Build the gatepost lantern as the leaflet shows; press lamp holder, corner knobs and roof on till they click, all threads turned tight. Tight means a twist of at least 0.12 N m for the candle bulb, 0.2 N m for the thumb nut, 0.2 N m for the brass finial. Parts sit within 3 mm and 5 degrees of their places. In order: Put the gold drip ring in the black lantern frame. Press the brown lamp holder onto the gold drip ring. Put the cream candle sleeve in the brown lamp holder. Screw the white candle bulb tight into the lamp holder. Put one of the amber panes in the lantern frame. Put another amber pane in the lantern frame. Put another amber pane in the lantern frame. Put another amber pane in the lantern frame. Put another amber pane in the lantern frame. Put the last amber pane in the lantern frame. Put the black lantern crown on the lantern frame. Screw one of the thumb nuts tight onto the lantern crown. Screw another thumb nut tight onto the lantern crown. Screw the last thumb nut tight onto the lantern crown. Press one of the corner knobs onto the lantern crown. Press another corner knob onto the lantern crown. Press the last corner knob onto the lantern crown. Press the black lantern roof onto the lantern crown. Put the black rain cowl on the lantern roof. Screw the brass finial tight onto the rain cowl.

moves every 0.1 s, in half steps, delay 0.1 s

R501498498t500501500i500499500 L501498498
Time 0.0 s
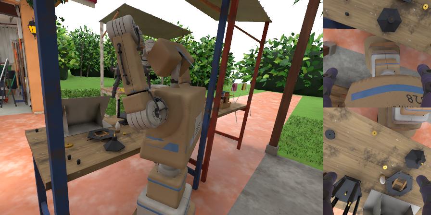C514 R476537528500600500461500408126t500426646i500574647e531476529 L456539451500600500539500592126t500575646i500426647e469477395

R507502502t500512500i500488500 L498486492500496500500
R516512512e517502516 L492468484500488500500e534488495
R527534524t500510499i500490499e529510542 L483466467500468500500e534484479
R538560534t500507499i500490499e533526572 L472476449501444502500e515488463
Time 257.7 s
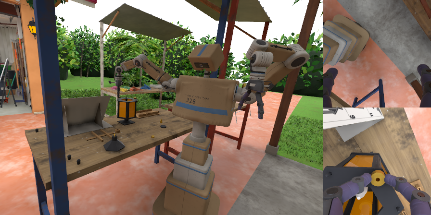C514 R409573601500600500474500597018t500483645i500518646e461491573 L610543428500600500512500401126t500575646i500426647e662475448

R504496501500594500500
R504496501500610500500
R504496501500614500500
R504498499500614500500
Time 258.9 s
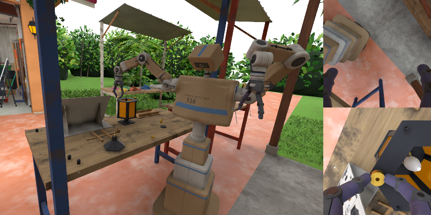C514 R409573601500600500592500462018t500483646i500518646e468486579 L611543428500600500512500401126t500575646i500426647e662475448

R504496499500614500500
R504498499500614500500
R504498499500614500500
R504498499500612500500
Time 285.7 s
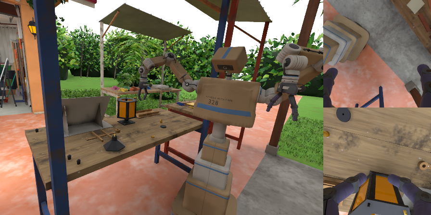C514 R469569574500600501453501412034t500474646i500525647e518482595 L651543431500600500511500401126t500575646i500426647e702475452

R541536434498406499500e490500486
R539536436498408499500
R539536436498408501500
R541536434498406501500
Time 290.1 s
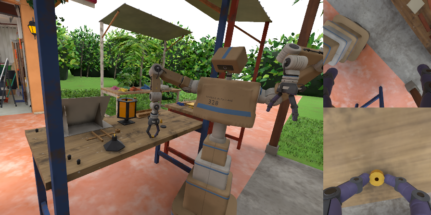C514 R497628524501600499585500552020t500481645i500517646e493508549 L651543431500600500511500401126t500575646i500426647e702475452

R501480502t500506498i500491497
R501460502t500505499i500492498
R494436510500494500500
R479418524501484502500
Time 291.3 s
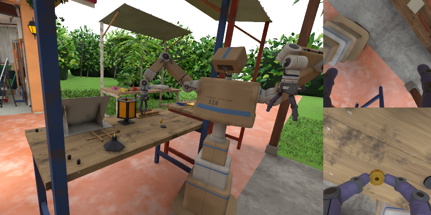C514 R472588546501600499533500594020t500481645i500517646e507485577 L651543431500600500511500401126t500575646i500426647e702475452

R433424567502442501500e513486501
R436424564502444501500e506486484
R436424564501444502500
R436428562500444500500
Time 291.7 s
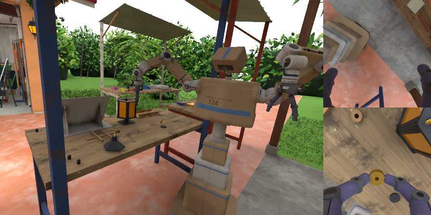C514 R457572560501600500492500600019t500481646i500517646e510481578 L651543431500600500511500401126t500575646i500426647e702475452

R441438559502452499500
R446450553502462501500
R456472545502474501500
R466498538501486502500
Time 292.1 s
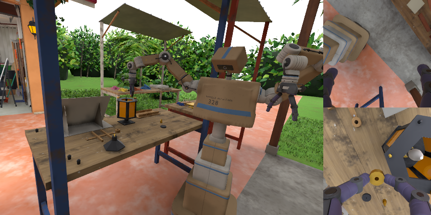C514 R444560572501600500460500592019t500481646i500517646e508482571 L651543431500600500511500401126t500575646i500426647e702475452

R479516524501494502500
R493522512t500511496i500485494
R501516502t500506498i500491497
R502506499t500505498i500493498
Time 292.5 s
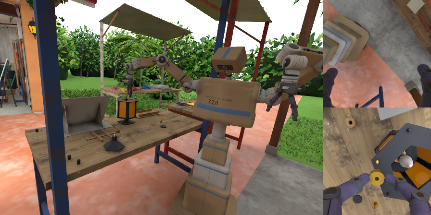C514 R440564576501600501456500590020t500481646i500517646e503488570 L651543431500600500511500401126t500575646i500426647e702475452

hold
hold
hold
R495514497
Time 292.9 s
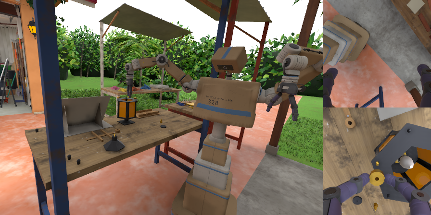C514 R440565576500600501456500590021t500481645i500518647e503488571 L651543431500600500511500401126t500575646i500426647e702475452

R486530493
R489534497
R498528499
R502512499
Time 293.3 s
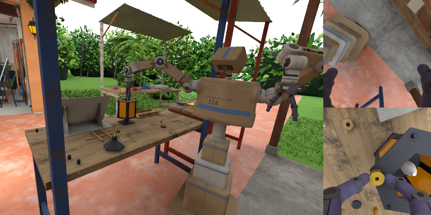C514 R437572575501600501456500590021t500481645i500518647e500492570 L651543431500600500511500401126t500575646i500426647e702475452

hold
R504498501t500506498i500491497
Ri500492497
hold
R502498501500508500500t500507498i500489497
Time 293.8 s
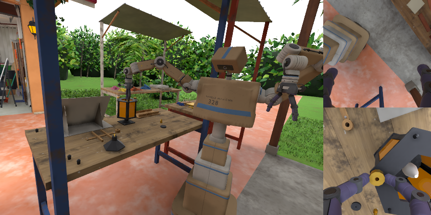C514 R437573575500600501456500590021t500481645i500518646e500492570 L651543431500600500511500401126t500575646i500426647e702475452

R502498501500546500500t500506498i500491497
R504498501498588501500i500492498
R504498501499606502500t500507498i500491497
R502498501500612500500t500508497i500489496
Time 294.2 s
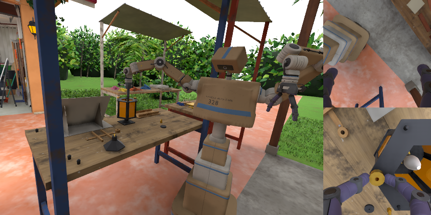C514 R437573575501600500488500599020t500481645i500518646e499494571 L651543431500600500511500401126t500575646i500426647e702475452

R502498499500612500500t500510497i500487496
R502498499500612500500t500511496i500485495
R504496501500612500500t500512496i500483494
R502498501500612500500i500483493
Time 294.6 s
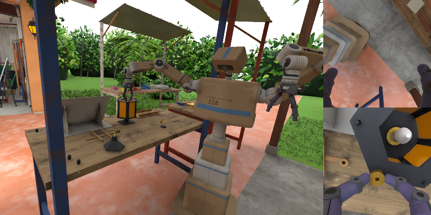C514 R437573574500600499573500569019t500481645i500517646e497498572 L651543431500600500511500401126t500575646i500426647e702475452

R502498501500612500500t500511496i500484494e484530486
R504496501500610500500t500510496i500485494
R504498501500610500500i500486495e491516488
R504498501500610500500i500487495e496506493
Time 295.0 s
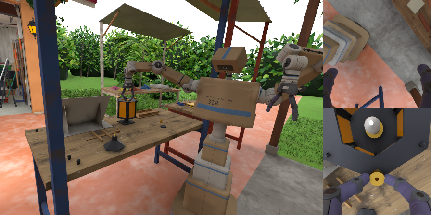C514 R437573574500600499600500502019t500481645i500517646e495502570 L651543431500600500511500401126t500575646i500426647e702475452

R504498501500612500500t500509497e497504495
R504498501500612500500e499500496
R504498501498612501500t500510496e497504497
R505496503498612501500e499502498
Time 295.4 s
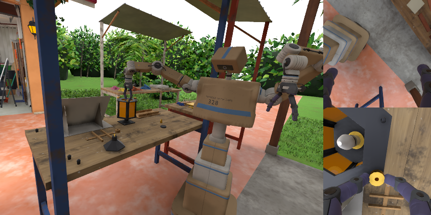C514 R437573574499600500569500428019t500481645i500517646e495502570 L651543431500600500511500401126t500575646i500426647e702475452

R505498503500612500500e499500498
R504498501500610500500t500511496i500485494e499500496
R504496501498614501500t500512496i500483494e498500494
R504496501498610501500e498504494
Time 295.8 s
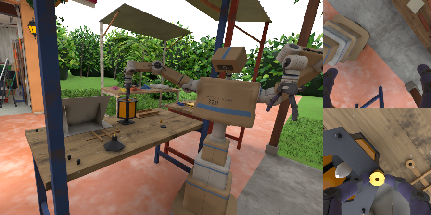C514 R437573574499600500493500400019t500481645i500517646e495502570 L651543431500600500511500401126t500575646i500426647e702475452

R504496501500610500500i500483493e498504492
R504498501500612500500i500483494e497504495
R504498501501614502500e497504497
R504498501500610500500t500508497i500488496e499502496
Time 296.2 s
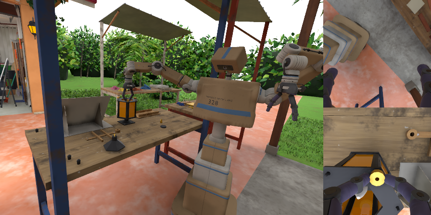C514 R437573575500600501421500438019t500482645i500517646e495502569 L651543431500600500511500401126t500575646i500426647e702475452

R504498501498612501500t500503499i500496499e499502496
R504498501500602500500t500499500i500501500e499502498
R504498501501564502500t500497500i500503500
R502496501501524502500t500495500i500505500
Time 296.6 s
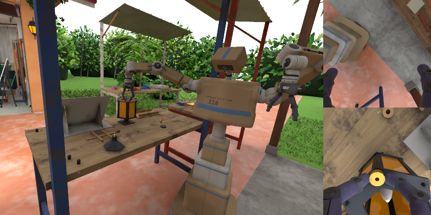C514 R437573575500600501401500514021t500481645i500518647e495502569 L651543431500600500511500401126t500575646i500426647e702475452

hold
R504496501i500504500
hold
hold
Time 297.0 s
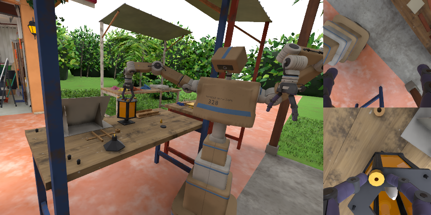C514 R437573575500600501403500524031t500476645i500523647e495502569 L651543431500600500511500401126t500575646i500426647e702475452

R504496501500452500500t500499501
R504496499500404500500
R504494499500388500500
R504494501500386500500
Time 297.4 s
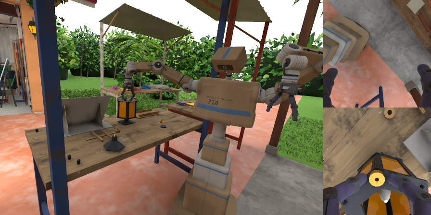C514 R437573575500600501400500490033t500475646i500524647e496500570 L651543431500600500511500401126t500575646i500426647e702475452

R504494501500388500500
R504496501500386500500
R504496499500384500500
R504496499500388500500
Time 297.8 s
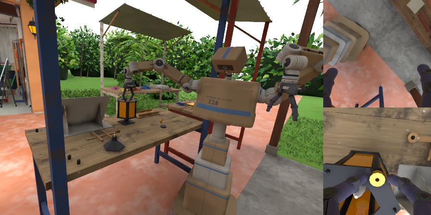C514 R437573575499600500442500418033t500475646i500524647e498496572 L651543431500600500511500401126t500575646i500426647e702475452

R504496501500386500500
R502496501500386500500
R502496501500388500500
R504496501500388500500
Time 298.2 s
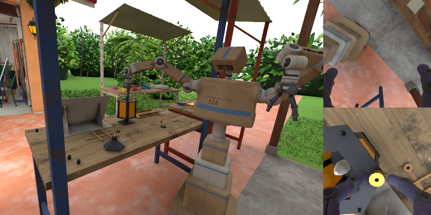C514 R437573574500600500524500403033t500475646i500524647e500493571 L651543431500600500511500401126t500575646i500426647e702475452

R504496501500388500500
R504496501500388500500
R502496501501386502500
R502496501501388502500
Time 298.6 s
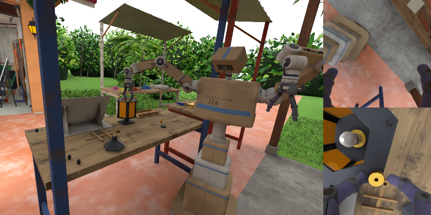C514 R437573574501600500589500455033t500475646i500524647e501491569 L651543431500600500511500401126t500575646i500426647e702475452

R502496501500388500500
R502496501500388500500
R504496501498388501500
R504496501498388501500
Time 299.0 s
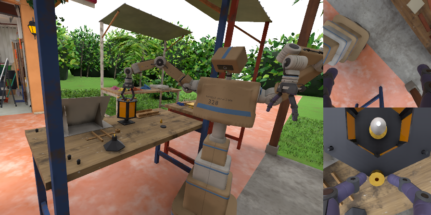C514 R437573575500600501593500537033t500475646i500524647e501491567 L651543431500600500511500401126t500575646i500426647e702475452

R502496501500388500500
R502498501500388500500
R502498501500386500500e487522497
R502496501500388500500t500506500i500495500
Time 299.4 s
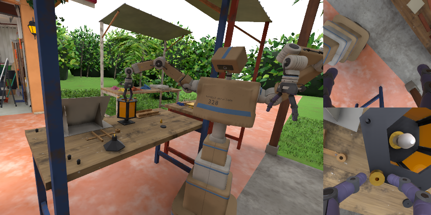C514 R437573575500600500533500594033t500475646i500524647e500492566 L651543431500600500511500401126t500575646i500426647e702475452

R504496501500386500500
R504496499498392499500t500505500i500495500
R504498501498432499500t500503499i500497499
Rt500507497i500491497
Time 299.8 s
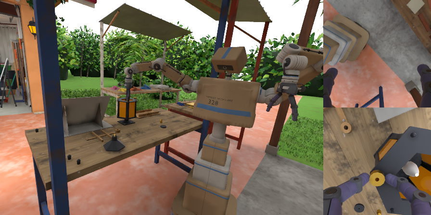C514 R437572575500600500453499588023t500480646i500520647e497496566 L651543431500600500511500401126t500575646i500426647e702475452

R504496501t500511496i500485495
Rt500513495i500483493
Rt500513495i500483493
Rt500512496i500483494
Ri500484494
R504494501t500511496i500485494
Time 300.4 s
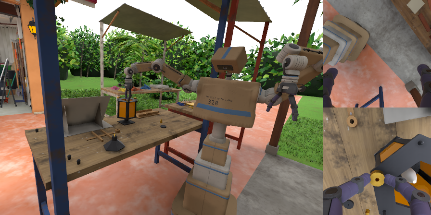C514 R437573575500600500445500583018t500483646i500518646e497497567 L651543431500600500511500401126t500575646i500426647e702475452

Rt500510496i500486495
Rt500509497i500488496
Rt500508497
Ri500489496
R504494501500524500500t500507498i500490497
R504496501500570500500i500491497
R504496501500604500500t500506498
R504496501501616502500i500492498
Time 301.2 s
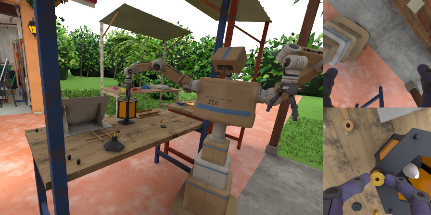C514 R437573575500600500465500594019t500482646i500518646e498496566 L651543431500600500511500401126t500575646i500426647e702475452

R504496501501616502500t500505498i500493498
R504496501500614500500i500494498
R504496501500614500500t500504498i500495498
R504496501502612499500
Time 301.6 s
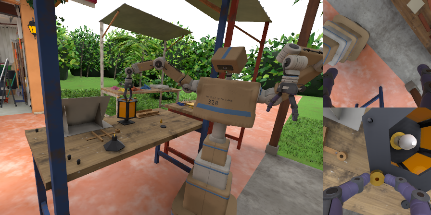C514 R437573575500600499550501587020t500482646i500518646e500492567 L651543431500600500511500401126t500575646i500426647e702475452

R504496501502614499500t500506498i500495498
R504496501500614500500t500509497i500491497
R504496501501614502500t500511496i500488496
R504496501500614500500
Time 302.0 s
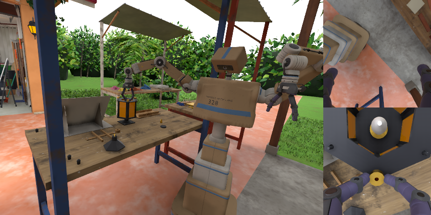C514 R437573574500600500598500519019t500481646i500517646e501491568 L651543431500600500511500401126t500575646i500426647e702475452

R504496501500616500500
R504496501500616500500t500510497i500490497
R504496501500612500500t500509497i500491497
R504496501500616500500
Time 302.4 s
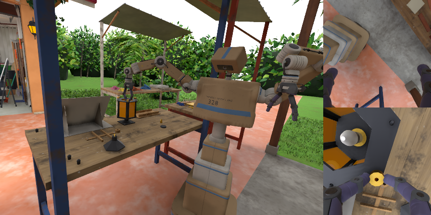C514 R437573574500600499579500439019t500481646i500517646e501491570 L651543431500600500511500401126t500575646i500426647e702475452

R504496501500616500500t500508497i500493497
R504496501500614500500t500507498i500494498
R504496501500616500500
R504496501500616500500i500493498e488516495
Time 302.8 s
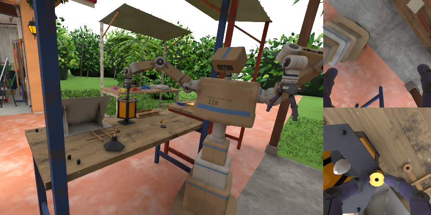C514 R437573574499600500505500400019t500481646i500517646e500493572 L651543431500600500511500401126t500575646i500426647e702475452

R504496501499616498500t500503499i500496499
R504496501500614500500t500499500i500499500
R504496501500590500500t500497500i500502500
R504496501500542500500t500495500i500504500
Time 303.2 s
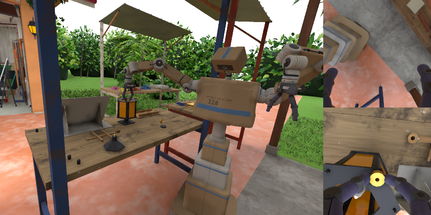C514 R437573574500600500426500432021t500481646i500519646e498497572 L651543431500600500511500401126t500575646i500426647e702475452

Rt500494500i500505500
Rt500496500i500505500
Ri500503500
hold
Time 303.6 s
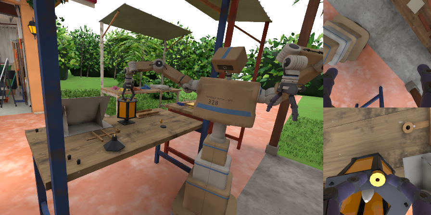C514 R437573575500600500415500447032t500475646i500524647e497498571 L651543431500600500511500401126t500575646i500426647e702475452

R502496501500492500500
R502496501500450500500
R504496501500406500500
R504496499500384500500
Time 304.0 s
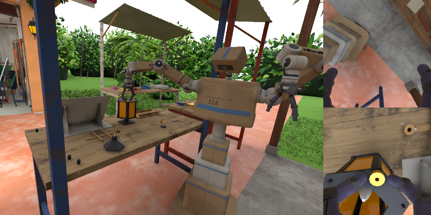C514 R437573575500600500424500435033t500475646i500525647e497497571 L651543431500600500511500401126t500575646i500426647e702475452

R504496499500380500500
R504496501500380500500
R504496501498384501500
R504496501498382501500
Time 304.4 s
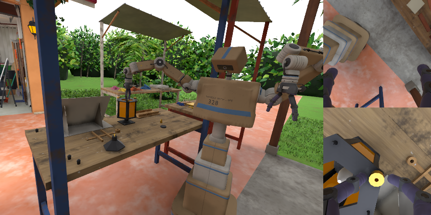C514 R437573574500600500502500400033t500475646i500525647e499494571 L651543431500600500511500401126t500575646i500426647e702475452

R502496501501380502500
R502496501501382502500
R504496501500382500500
R504496501500382500500
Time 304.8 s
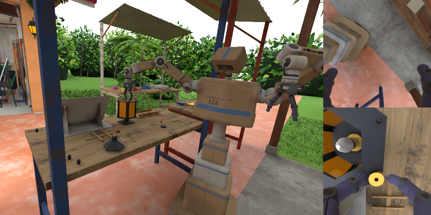C514 R437573574500600500579500439033t500475646i500525647e501491570 L651543431500600500511500401126t500575646i500426647e702475452

R504496501500384500500
R502496501500380500500
R502496501498380501500
R503496503498382501500
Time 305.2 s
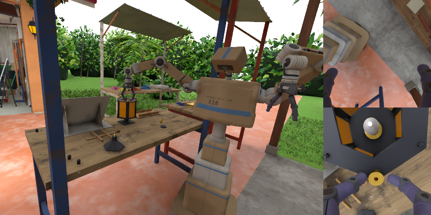C514 R437573574500600501597500523033t500475646i500525647e501491568 L651543431500600500511500401126t500575646i500426647e702475452

R505496503500382500500
R502496501500384500500
R502496499498384501500
R502498501498380501500e485524498
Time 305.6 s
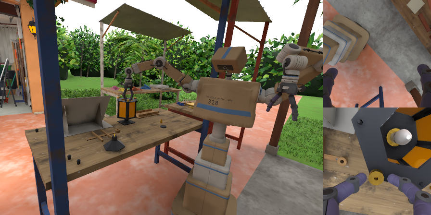C514 R437572575500600501544499590033t500475646i500525647e500492566 L651543431500600500511500401126t500575646i500426647e702475452

R502498501500380500500
R504496501500382500500
R504496501498384499500
R504498501499380498500
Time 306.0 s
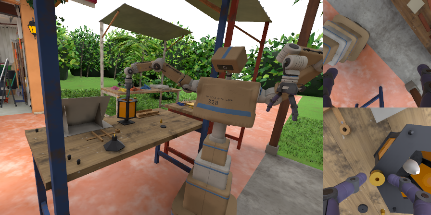C514 R437573575500600501458499591033t500475646i500525647e497496566 L651543431500600500511500401126t500575646i500426647e702475452

R504498501500380500500t500505500i500495500
R504496499498382501500e491524515
R506498500499392498500t500505500i500495500e497512511
R506496500499430498500i500497499
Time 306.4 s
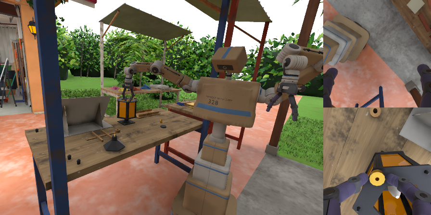C514 R437573575499600500403499524027t500478646i500522647e495502568 L651543431500600500511500401126t500575646i500426647e702475452

R504496499500476500500t500506498i500491497
Rt500510496i500484494
Rt500513495i500481493
hold
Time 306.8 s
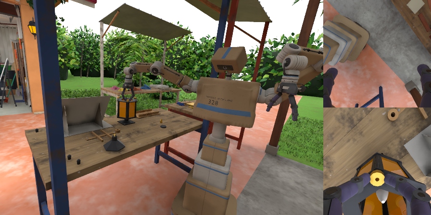C514 R437573575500600501400500493019t500482645i500518646e495502569 L651543431500600500511500401126t500575646i500426647e702475452

hold
R504496501498550501500i500483494
R504496501498598501500t500511496i500484494
R504496501500616500500
R504498501500618500500t500510496i500485494
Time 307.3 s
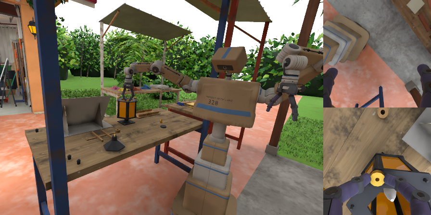C514 R437573575500600499404500528018t500483645i500518646e496500568 L651543431500600500511500401126t500575646i500426647e702475452

R504498501500622500500t500509497i500485495
R504498501501622502500i500486495
R504498501502620501500
R504498501502616499500
